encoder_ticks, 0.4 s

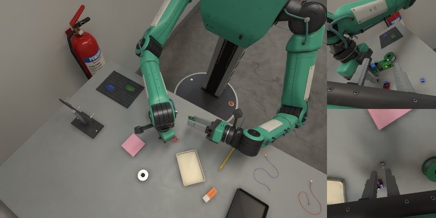R joints 63 -1 -58 62 -129 103 73, 677 50 37, -1 0 -100, -38 -93 0, 17. L joints 25 31 -17 103 102 -69 82, 584 130 139, 14 -96 -23, -75 4 -66, 49. Torso joints 637. Camera 874 206 768, -36 -28 -89, -62 78 0
2770,2035,1392,2755,577,3217,2879,17,2333,2403,1855,3219,3207,1267,2985,49,637

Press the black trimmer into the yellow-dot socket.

2768,2036,1390,2757,575,3213,2880,17,2334,2402,1853,3219,3205,1267,2988,39,637
